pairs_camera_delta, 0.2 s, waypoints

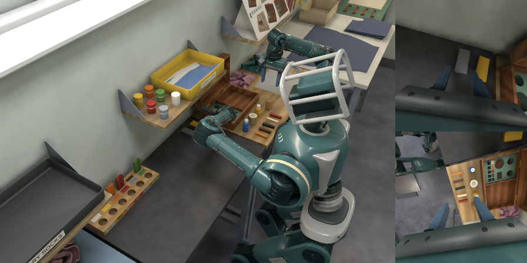R 322 -223 1622, 0 76 65, -85 -34 40, 58. L 5 -10 1725, -61 30 73, 50 -57 65, 47. Base. Camera 1958, 0 -76 -65

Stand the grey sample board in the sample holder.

R: position x=+0 y=+0 z=+0 | L: position x=-1 y=+1 z=+3 rotation rx=-0.9 ry=+0.6 rz=+1.5
